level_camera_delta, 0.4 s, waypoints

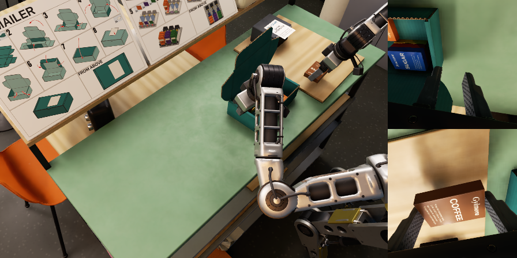R 454 857 882, -28 93 25, -67 0 -74, 83. L 153 773 637, -14 94 31, -83 6 -56, 30. Base. Camera 925, 0 81 59, 100 0 0

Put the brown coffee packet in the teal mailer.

R429462508500500500490 L500500500500499501500 B500500500
